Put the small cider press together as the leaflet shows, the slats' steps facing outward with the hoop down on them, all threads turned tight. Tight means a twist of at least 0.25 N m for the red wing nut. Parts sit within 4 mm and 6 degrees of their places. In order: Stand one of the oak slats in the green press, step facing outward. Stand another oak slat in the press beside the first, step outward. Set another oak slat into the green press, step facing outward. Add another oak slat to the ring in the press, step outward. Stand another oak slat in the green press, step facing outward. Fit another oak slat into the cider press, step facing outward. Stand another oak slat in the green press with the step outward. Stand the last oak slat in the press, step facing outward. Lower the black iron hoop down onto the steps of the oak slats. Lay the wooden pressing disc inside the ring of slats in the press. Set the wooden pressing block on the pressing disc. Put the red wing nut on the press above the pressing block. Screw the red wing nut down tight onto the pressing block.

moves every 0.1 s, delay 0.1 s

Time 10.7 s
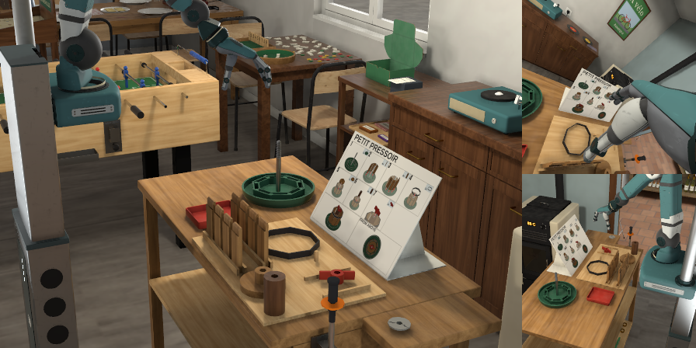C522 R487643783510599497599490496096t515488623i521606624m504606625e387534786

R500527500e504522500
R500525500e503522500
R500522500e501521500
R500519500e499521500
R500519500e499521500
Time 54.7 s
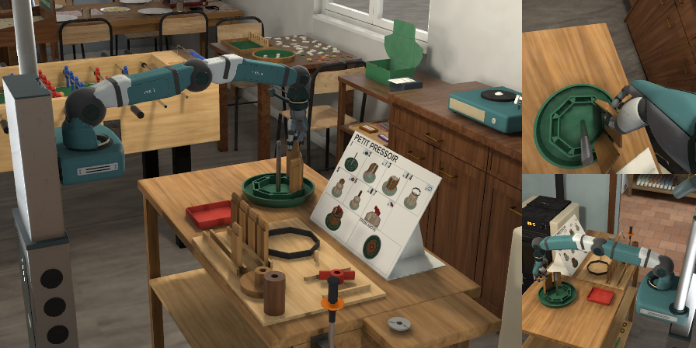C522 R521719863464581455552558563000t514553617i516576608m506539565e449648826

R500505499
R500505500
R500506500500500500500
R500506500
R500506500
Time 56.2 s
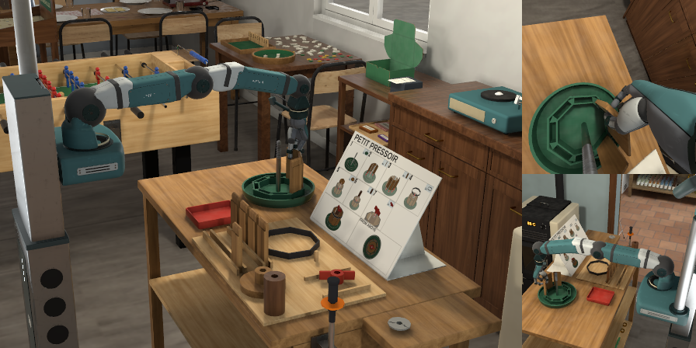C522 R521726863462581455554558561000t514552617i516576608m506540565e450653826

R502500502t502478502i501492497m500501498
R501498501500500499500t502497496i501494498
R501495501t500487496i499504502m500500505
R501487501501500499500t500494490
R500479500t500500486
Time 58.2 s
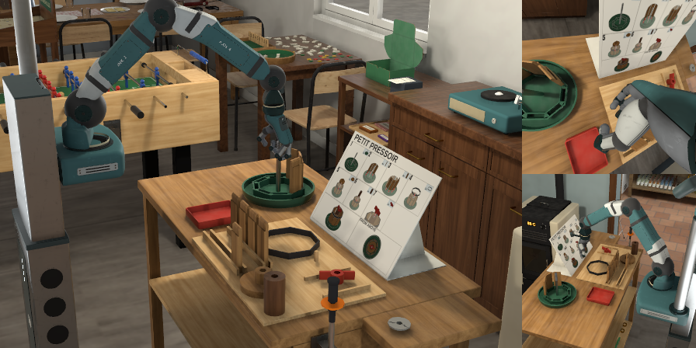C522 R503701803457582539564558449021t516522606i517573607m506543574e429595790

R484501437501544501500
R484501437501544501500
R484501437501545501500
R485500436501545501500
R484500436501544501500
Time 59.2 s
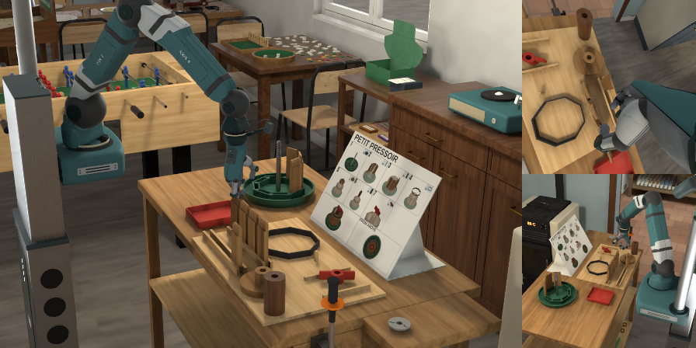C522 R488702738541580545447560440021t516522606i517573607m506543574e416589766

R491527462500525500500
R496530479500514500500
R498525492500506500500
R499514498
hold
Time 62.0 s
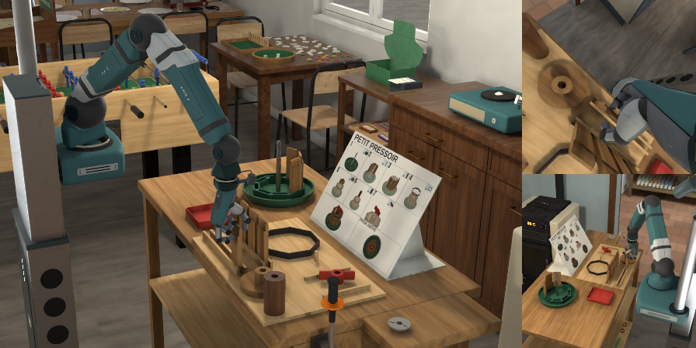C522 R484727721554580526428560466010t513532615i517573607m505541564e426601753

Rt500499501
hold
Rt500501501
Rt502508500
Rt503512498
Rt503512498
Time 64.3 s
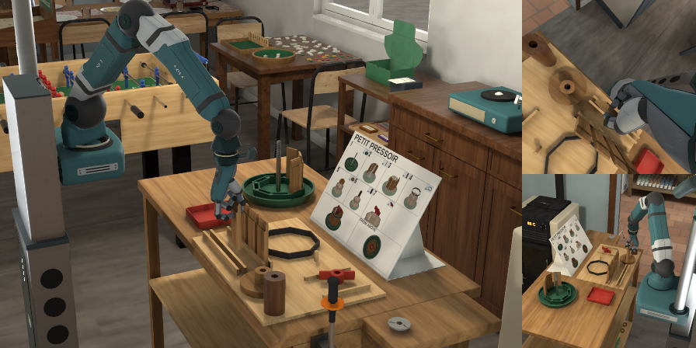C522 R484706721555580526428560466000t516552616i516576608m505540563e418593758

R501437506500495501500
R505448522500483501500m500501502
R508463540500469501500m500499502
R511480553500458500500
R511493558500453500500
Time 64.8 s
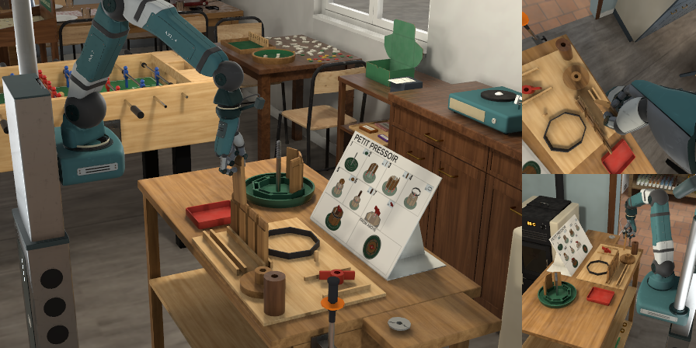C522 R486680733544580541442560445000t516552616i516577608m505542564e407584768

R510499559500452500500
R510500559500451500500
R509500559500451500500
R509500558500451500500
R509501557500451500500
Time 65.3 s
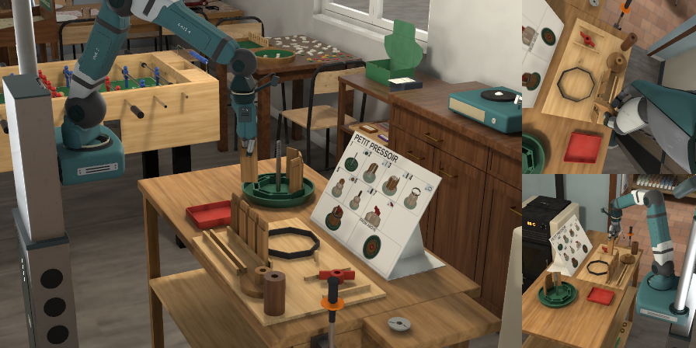C522 R489679765496580560505560420000t516552616i516577608m505541564e408583777

R509501556500451500500
R509501556500451500500
R509500556500451500500
R509500555500452500500
R509501555500452500500
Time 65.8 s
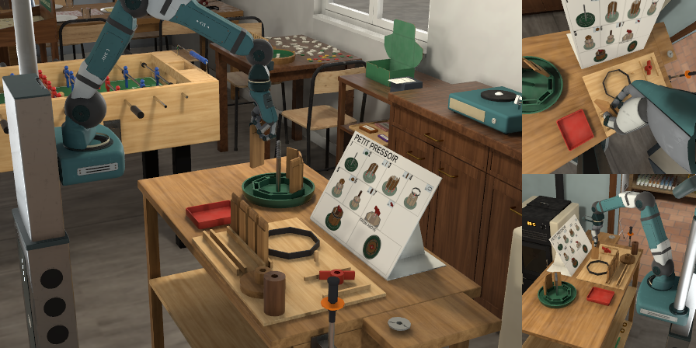C522 R492679793451580535565560454000t516552616i516577608m505541564e414585785

R510501555500452500500
R511501555500451500500
R511501555500451500500
R511501555500452499500
R511501556500452499500
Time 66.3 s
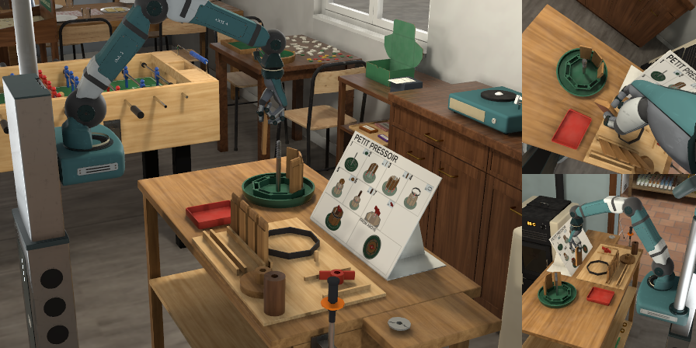C522 R497679820442579484577561521000t516552616i516577608m505541564e423591797

R511501556500452500500
R513501557500451500500
R513501558500451500500
R513502559500452500500
R513505558500453500500
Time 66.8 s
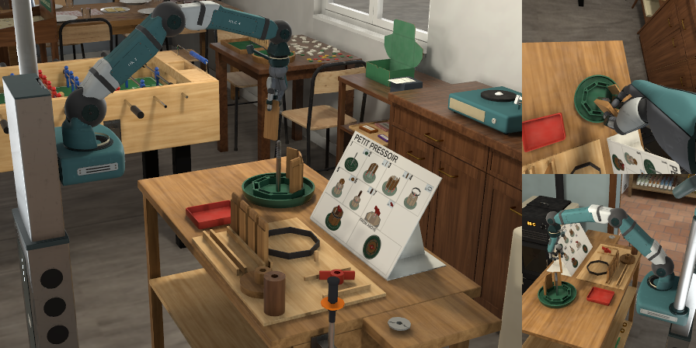C522 R505679848476580445532561573000t516552616i516577608m505541564e432604814

R512519551500459499500
R510536540501467499500
R506552523500481500500
R502560508500493500500
R500559500
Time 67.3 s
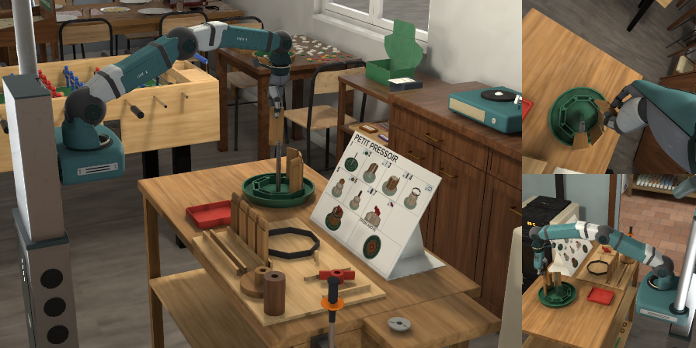C522 R511696869509580440487560579000t516552616i516577608m505541564e439624829

R500551499
R500539499
R500528499
R500514499
hold
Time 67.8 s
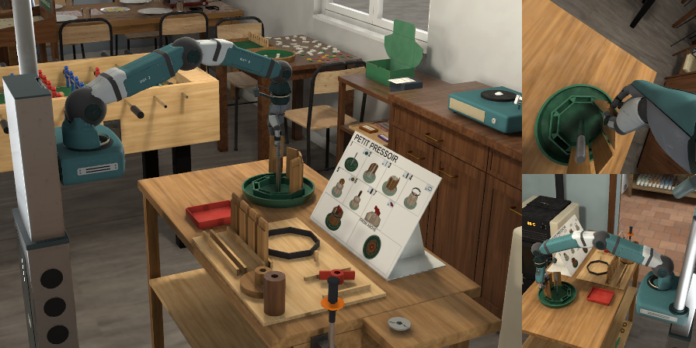C522 R511717868509580440487560579000t516552616i516577608m505541564e442632831

hold
hold
hold
R501500500
R502502499500499500500
R503504499
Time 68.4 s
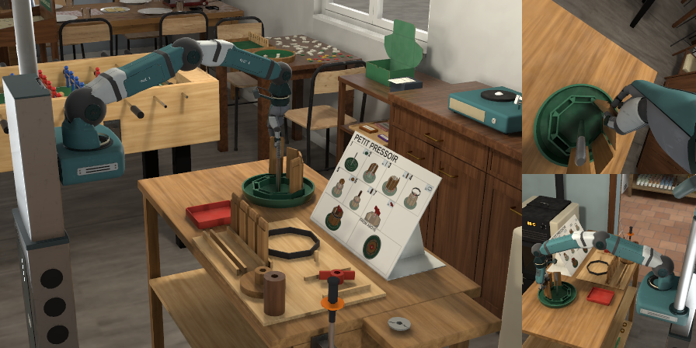C522 R511718868510580441487560579000t516552616i516577608m505541564e442633831

R502505499
R501506499
R500506500
R500505500
R500505500
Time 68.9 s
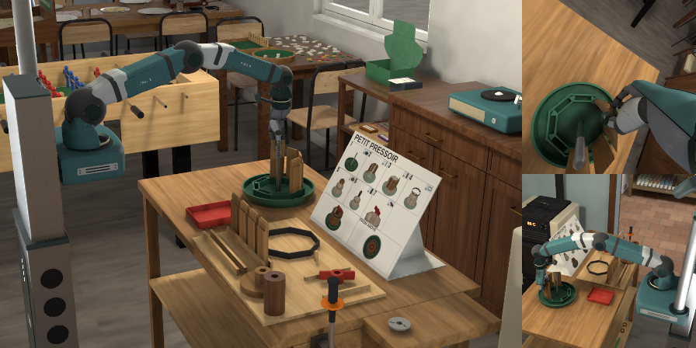C522 R512721868510580441486560579000t516552616i516577608m505541564e443635831

R500506500
R500506500
R500506500
R500506499
R500505499
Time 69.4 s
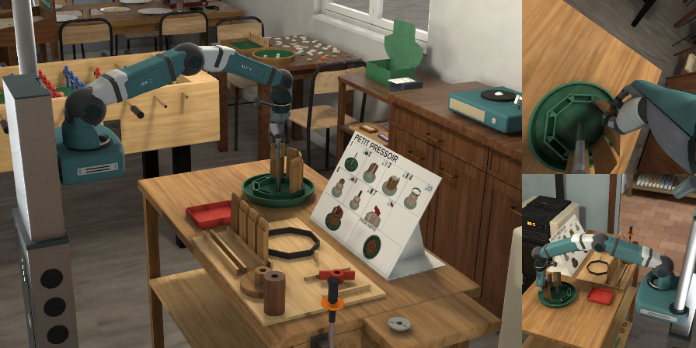C522 R512724868510580441486560579000t516552616i516577608m505541564e443637831

R500505499
R499505500
R499504500
R500502500
hold
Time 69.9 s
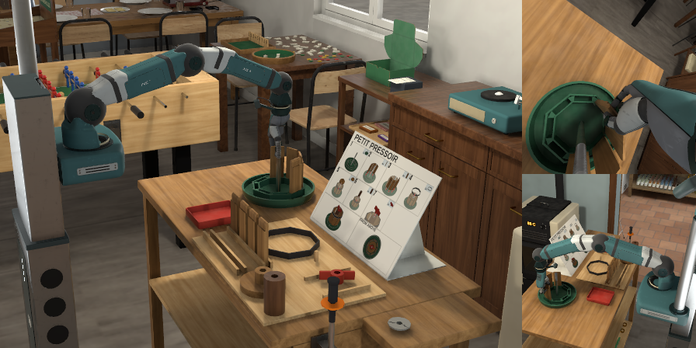C522 R512726868510580441487560579000t516552616i516576608m505541564e444637831

hold
hold
R500501500t499471507m501502510
R500501502500499500500t499462507i501493498m501502507
R500501503t499470506i501492497m501503502
R499499503t500487499i501493498m500500497
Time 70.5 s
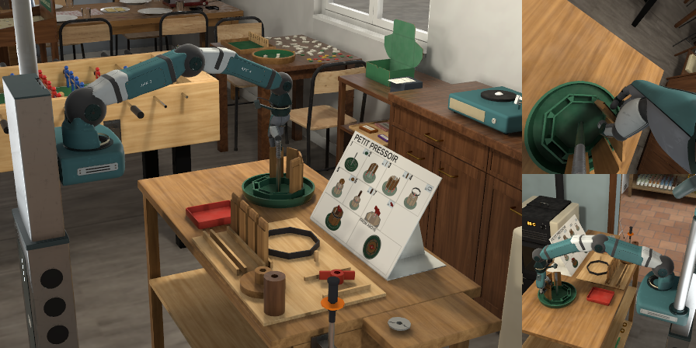C522 R512726868511580441486560579016t516526623i517571607m506543571e444638831

R499496501t500485497i500503502m500500504
R500493501t500493490
R500485500t501500485i499505502m500501505
R500475500t500506487
R499461498500503500500t500504496i500499500
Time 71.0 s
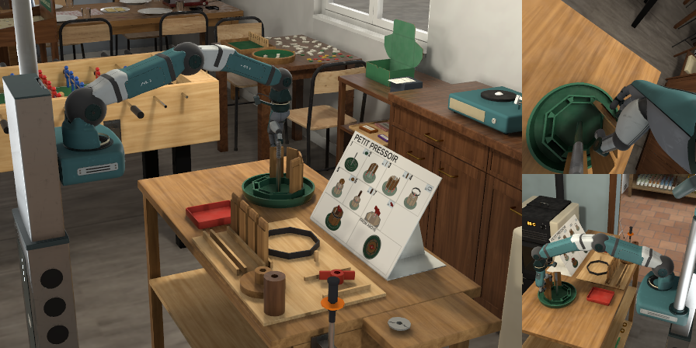C522 R512721869511580441486560579027t516516611i517572608m506543574e443636832

R498452493500508500500t499499504i500496499m500500499
R493456481500522500500t500502499i500501500m500500501
R489468470500537500500t500503496i500499499m500500499
R487483464500545501500t501507494i501497499m500500498
R486494462500547501500t501501498i500501500m499500500
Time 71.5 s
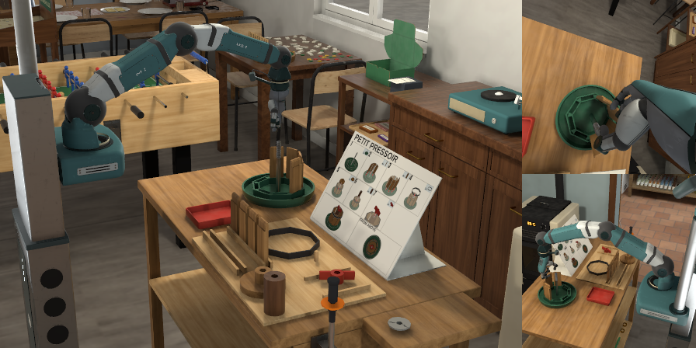C522 R507702860488580441517560578022t516521607i517571607m506544574e439620825

R487499463500548501500m500500501
R487499464500548500500
R488500464500547500500
R488500464500547500500
R488500464500547501500
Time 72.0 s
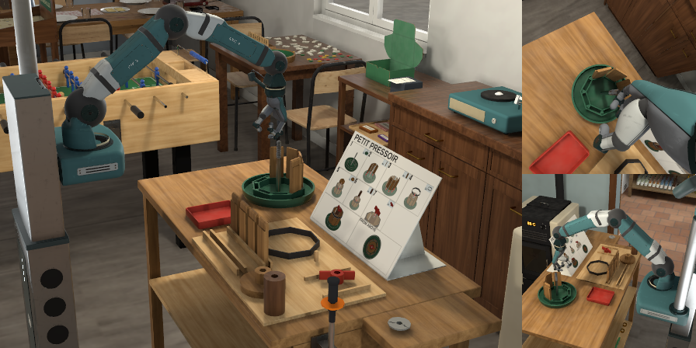C522 R499701842447580472570560538022t517521606i517572607m506544574e434605813

R489500464500547501500
R489500464500547500500
R490500464500548500500
R490500464500548500500
R490500464500547500500
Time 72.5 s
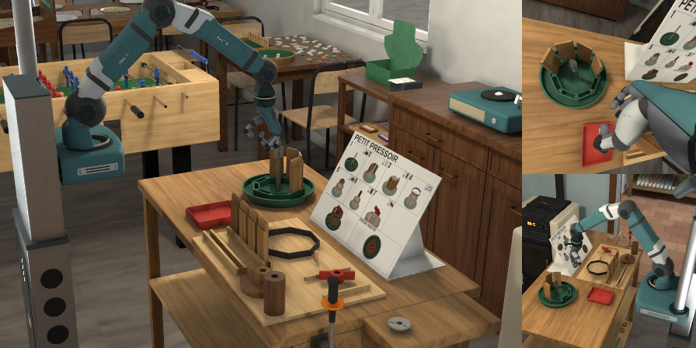C522 R493701825444580522574560471022t517521606i517572607m506544574e428595801

R490500464500547500500
R491500463500547500500
R491500463500547501500
R491500463500547501500
R490500462500547500500
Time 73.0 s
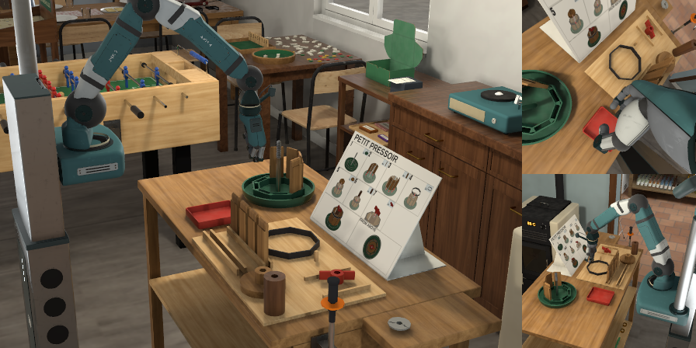C522 R489701807481580557526560424022t517521606i517572607m506544574e419588792

R490500461500547500500
R490500461500547500500
R490501462500547500500
R490502461500547501500
R490505462500547501500
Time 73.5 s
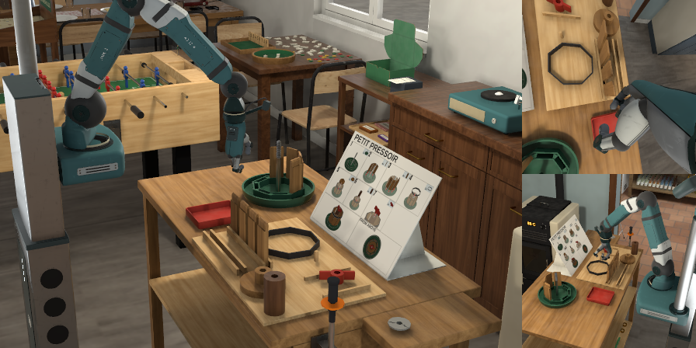C522 R485702786531580552460560431022t517521606i517572607m506544574e412584785

R491515466500541500500
R492525473500533500500
R495528483500520500500
R498523493500509500500
R499513499
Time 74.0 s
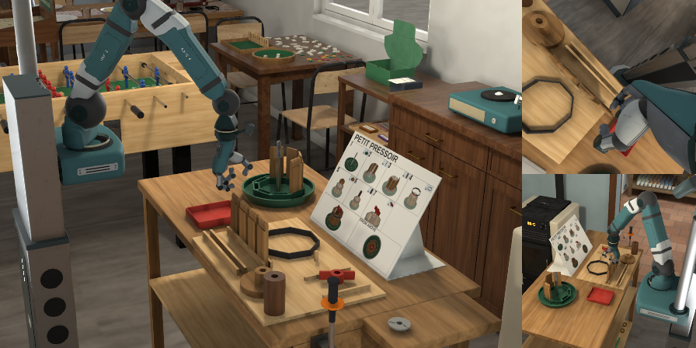C522 R483712771554580527428560465022t517521606i517572607m506544574e415586780

hold
R500501500
hold
Rt499509500m499498497
Rt499511500m499499495
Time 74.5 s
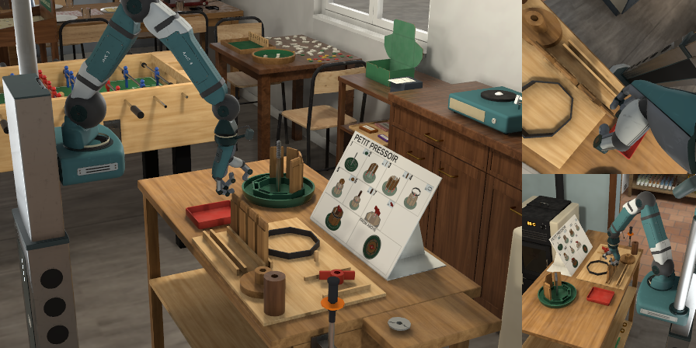C522 R483714771554580526428560465022t517521606i517572607m506544574e417587780

hold
Rt500508500m500500495
Rm500499496
Rt500503501
Rt500501502m500498497
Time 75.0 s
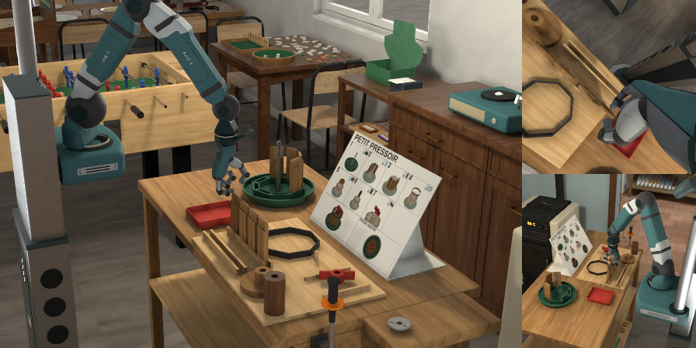C522 R483714771554580526428560465008t516534607i517572607m506542567e417587780

Rt499499503
Rt499499503m500499498
Rt499499503
Rt499499503
Rt499499503
Rt498499502
R499501500t499499502
R498508499t499499502
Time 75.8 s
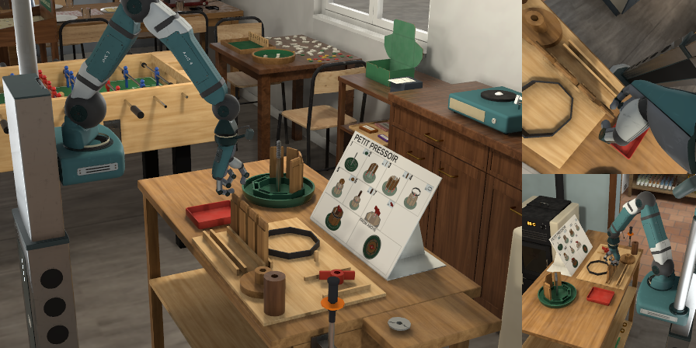C522 R483714771554580526428560465009t514533613i517572607m506540564e417587780

R497516498t499499502
R498524499
R499527500t499499501
R501523501t500499501
R502516501t500499501
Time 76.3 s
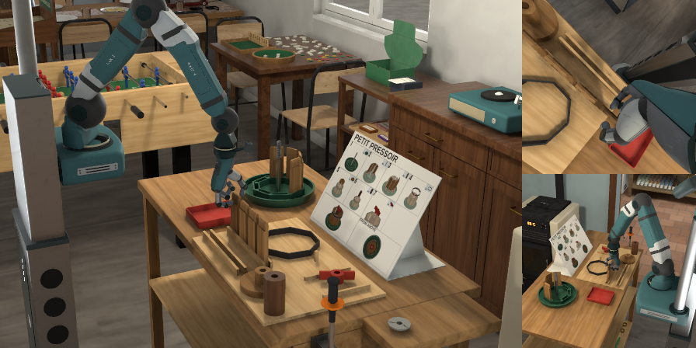C522 R482724771554580526428560465010t513531615i517572607m506540564e423591779

R502508501
Rt500500501
hold
hold
Rt502509499
Rt502511499
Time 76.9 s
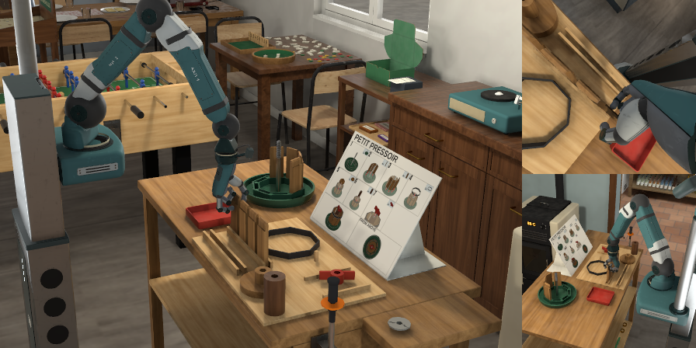C522 R482727771554580526428560465011t513531617i517572607m506540564e427593778

Rt502512498
Rt502512497
Rt503512497
Rt503512496
Rt502512496
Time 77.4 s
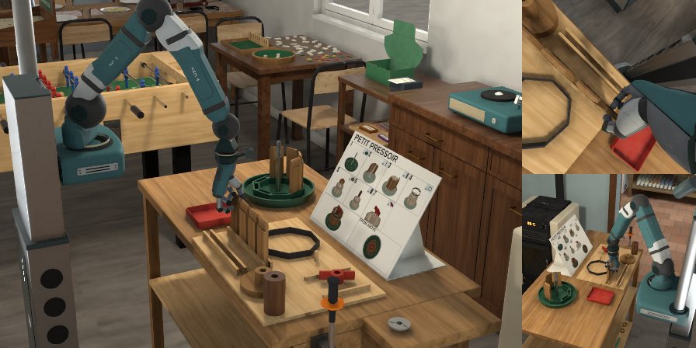C522 R482727771554580526428560465000t516546615i517573607m506541564e426593778

Rt502512495m500499500
Rt502512495
hold
Rt502512495m500498501
hold
R499500500
R499492500
R499483500
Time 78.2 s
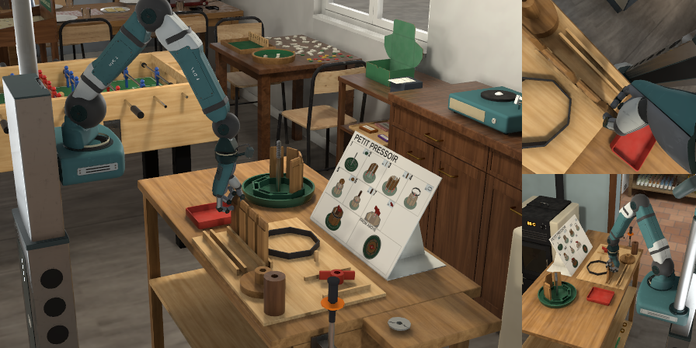C522 R483727771555580526428560465000t516550616i516575608m506539564e426593778

R500470500
R500459500
R500448500
R500440500
R501436501500499501500
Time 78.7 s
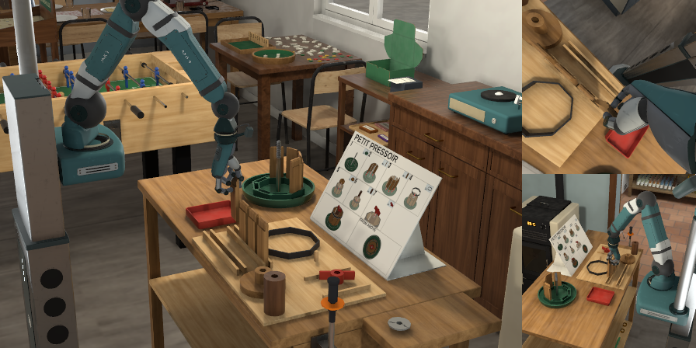C522 R482709771555580526428560465000t517551616i516576608m506539564e414585780

R502438504500494501500
R503449514500479500500
R505462525500464500500
R507479532500455500500
R506492534500452500500
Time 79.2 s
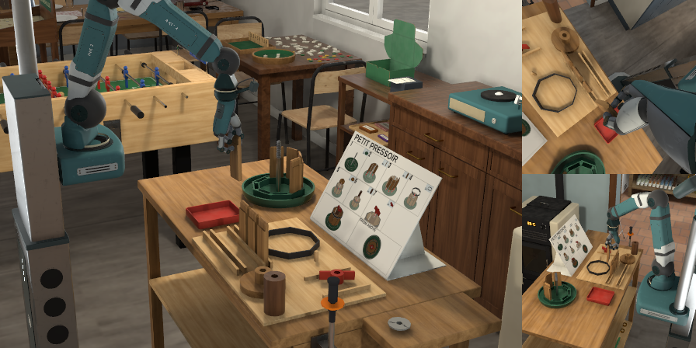C522 R483681777545580540441560447000t517551616i516576608m506539564e397578784

R505498533500451500500
R504499532500452500500
R504500532500452500500
R505500532500452500500
R504500531500452500500
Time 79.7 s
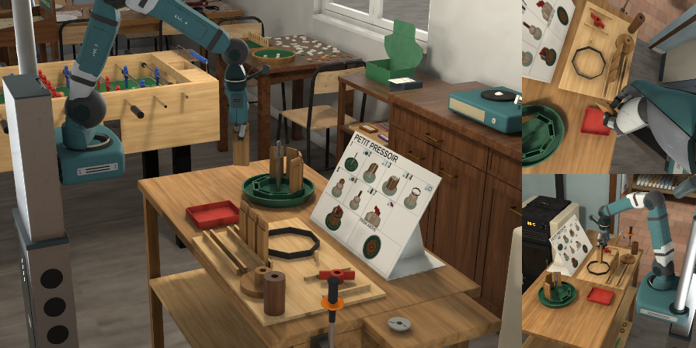C522 R484679795498580560503560420000t517552616i516576608m506539564e401579787

R503499530500451500500
R503500529500452500500
R504500529500452499500
R504500529500452499500
R504500529500452500500
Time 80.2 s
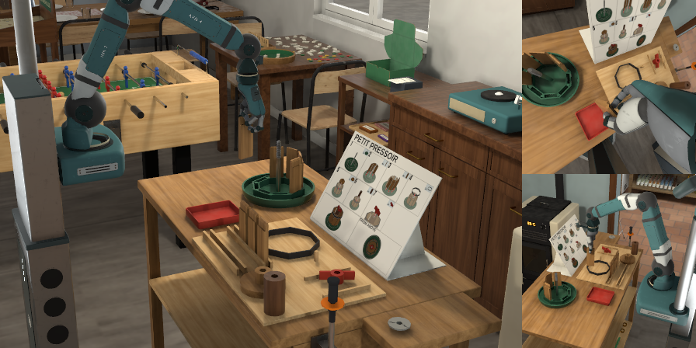C522 R484679810452580537563560451000t517552616i516576608m506539564e409582791

R504500529500452500500
R505500528500452500500
R505500527500452500500
R505500527500452500500
R505500528500452499500
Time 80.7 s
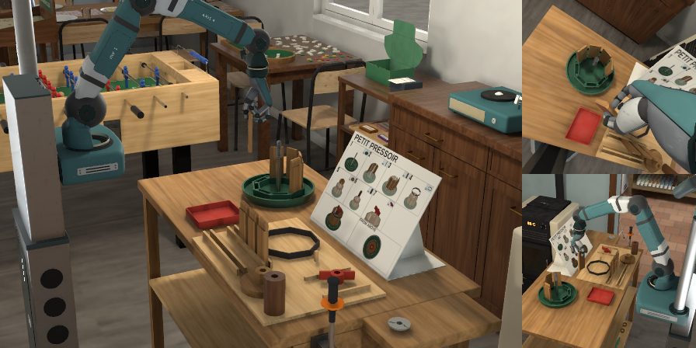C522 R486679823441580486577561518000t517552616i516576608m506539564e416587799

R506500528500452500500
R506500527500452500500
R507500527500452500500
R507499528500452500500
R507500529500453500500
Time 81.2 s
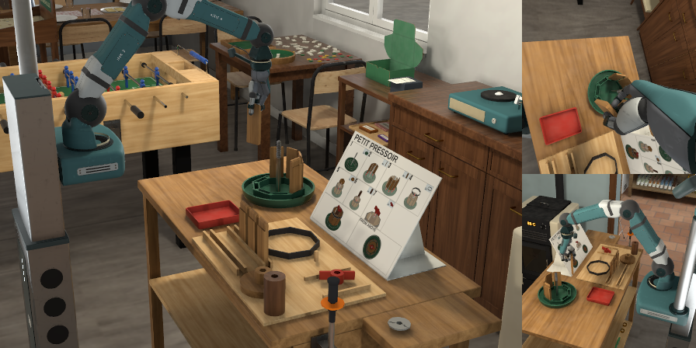C522 R491679838478580444529560574000t517552616i516576608m506539564e422593809

R508500529500453500500
R508500529500452500500
R508502530500452500500
R508505530500453500500
R508519529501456500500
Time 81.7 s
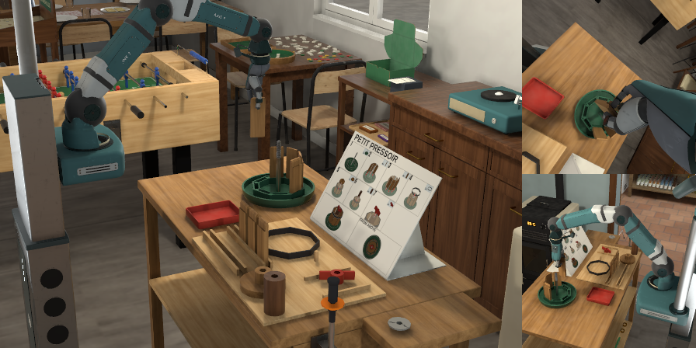C522 R497680854528580447462560570000t517552616i516576608m506539564e424599818

R507535525501462500500
R505551515501477500500
R502559506500491500500
R500557500
R499550499
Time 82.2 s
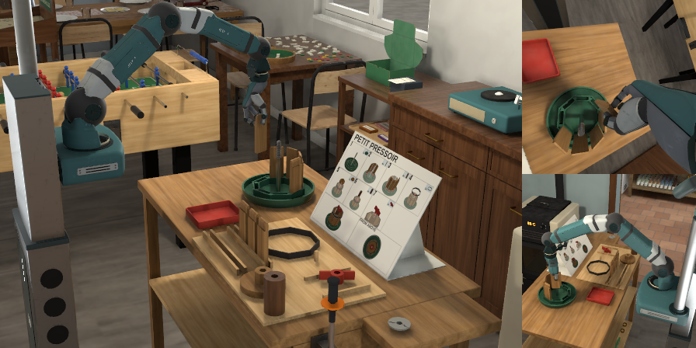C522 R501699863548580464435560547000t517552616i516576608m506539564e429607824

R499538499501500499500
R499527500
R500514500
hold
hold
